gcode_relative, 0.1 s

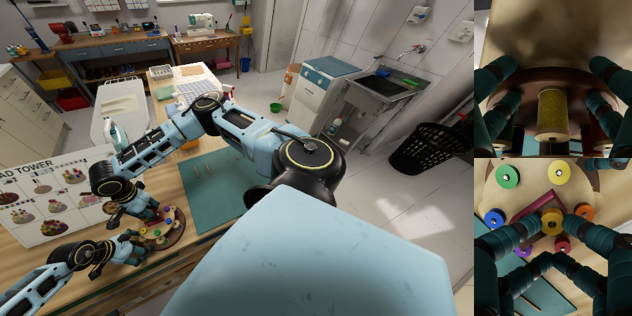R 465 -86 136, 0 0 -100, 94 34 0, 14, tips 19 -16 130, 19 15 130, -19 6 127, -19 -6 128. L 457 6 27, -4 -35 -94, 99 -11 0, 60, tips 19 38 131, 19 -38 131, -19 -38 131, -19 39 132. Base. Head -60 50. Camera 90 -66 684, 32 -55 -77, -86 -51 0

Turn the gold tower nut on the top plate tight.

T1 G91 G1 X0.0 Y0.0 Z0.0 A0.0 B0.0 C0.0 S0.0
T1 M100 (thumb) 0.0 -1.4 0.8
T1 M100 (index) 0.0 1.1 0.6
T1 M100 (middle) 0.0 1.0 0.5
T1 M100 (ring) 0.0 -1.0 0.5
T2 G91 G1 X0.0 Y0.0 Z0.0 A0.0 B0.0 C0.0 S60.0
